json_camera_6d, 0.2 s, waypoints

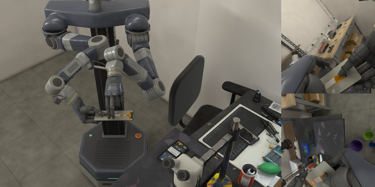R -157 94 1320, 100 7 -3, -6 94 33, 0, tips 16 40 124, 21 52 126, 5 50 125, -12 47 122, -28 49 109. L -118 68 1313, 6 91 40, 3 -40 91, 88, tips 15 5 125, 24 -99 126, 6 -99 126, -10 -40 66, -21 -40 59. Camera 2074, -2 -75 -66
{"right": {"position": [-0.157, 0.094, 1.320], "rotation": [-0.054, 0.331, -0.942, -0.059, 0.941, 0.334], "gripper": 0.000, "thumb": [0.016, 0.040, 0.124], "index": [0.021, 0.052, 0.126], "middle": [0.005, 0.050, 0.125], "ring": [-0.012, 0.047, 0.122], "little": [-0.028, 0.049, 0.109]}, "left": {"position": [-0.118, 0.068, 1.313], "rotation": [-0.998, 0.043, 0.056, 0.034, -0.402, 0.915], "gripper": 0.088, "thumb": [0.015, 0.005, 0.125], "index": [0.024, -0.099, 0.126], "middle": [0.006, -0.099, 0.126], "ring": [-0.010, -0.040, 0.066], "little": [-0.021, -0.040, 0.059]}}

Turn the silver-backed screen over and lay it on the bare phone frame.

{"right": {"position": [-0.156, 0.094, 1.321], "rotation": [-0.037, 0.107, -0.994, -0.072, 0.991, 0.109], "gripper": 0.000, "thumb": [0.018, 0.058, 0.116], "index": [0.020, 0.040, 0.121], "middle": [0.004, 0.046, 0.122], "ring": [-0.012, 0.044, 0.120], "little": [-0.027, 0.049, 0.109]}, "left": {"position": [-0.118, 0.053, 1.306], "rotation": [-0.998, 0.048, 0.048, 0.024, -0.407, 0.913], "gripper": 0.088, "thumb": [0.014, 0.005, 0.125], "index": [0.023, -0.098, 0.126], "middle": [0.006, -0.099, 0.126], "ring": [-0.010, -0.040, 0.066], "little": [-0.021, -0.040, 0.059]}}
